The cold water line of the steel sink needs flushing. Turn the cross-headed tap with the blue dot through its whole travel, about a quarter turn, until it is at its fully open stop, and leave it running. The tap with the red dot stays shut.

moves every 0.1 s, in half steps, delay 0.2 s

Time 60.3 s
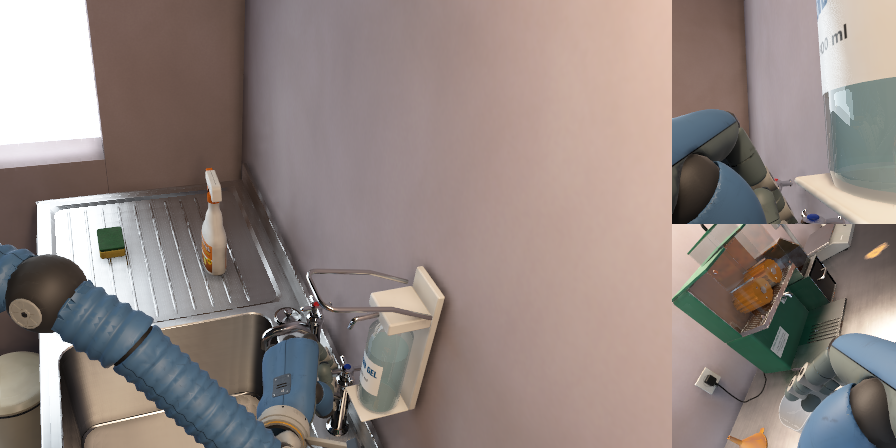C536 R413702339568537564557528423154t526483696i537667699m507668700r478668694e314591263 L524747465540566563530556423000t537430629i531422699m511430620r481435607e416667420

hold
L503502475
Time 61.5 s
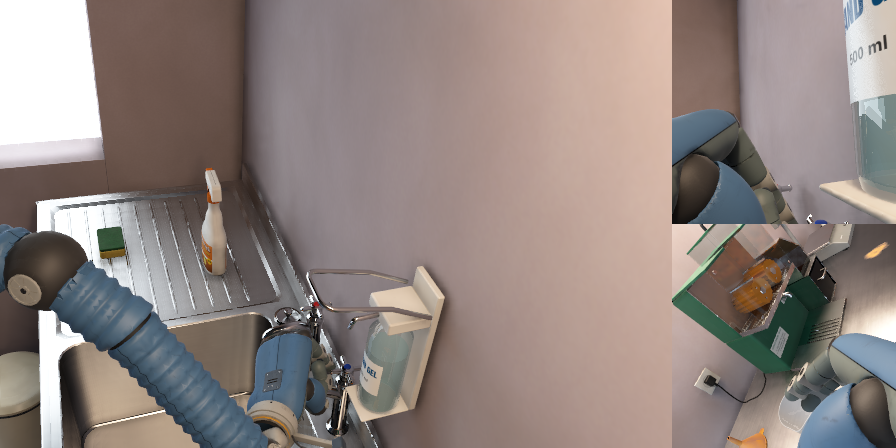C536 R414702338568537564557528423154t526483696i537667699m507668700r478668694e314591262 L521744465545565561524557421000t537431629i533428697m511430620r481435607e416657421

L433452494508530506500i500498501
L424448483507532508500i499495502e467396492
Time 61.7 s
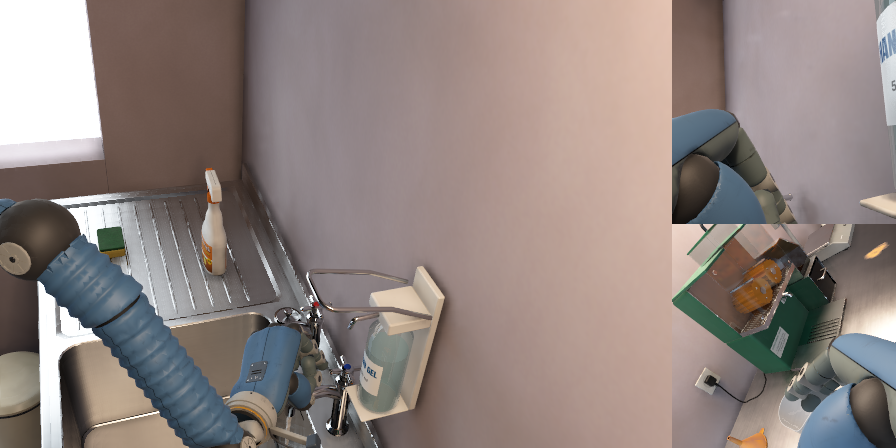C536 R413702338568536564557528423154t526483696i537667699m507668700r478668694e314591263 L516740464551564558515559421000t537432629i533432695m511430620r481435607e415645423

L412442471507534508500i499494502
L401436462510534507500i499496501
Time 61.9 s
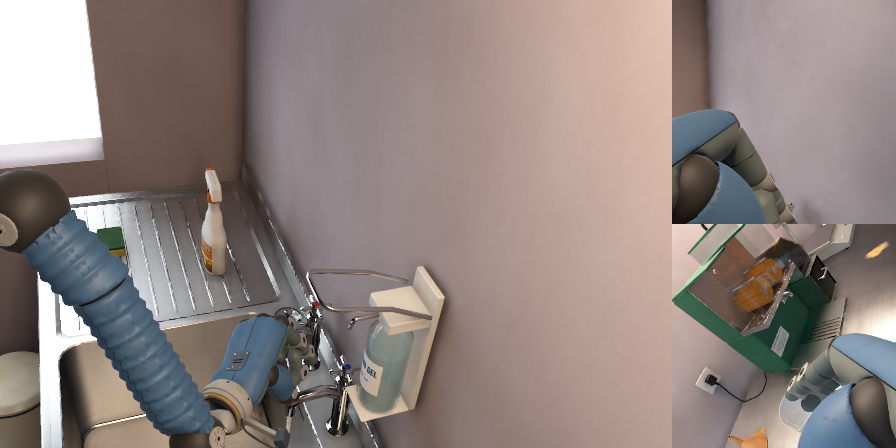C536 R413702338568537564557528423154t526483696i537667699m507668700r478668694e314591263 L512738464554564555508561421000t537431629i533432695m511430620r481435607e412634424

L399438457510532507500
R495498496 L404444455508528506500i500498501
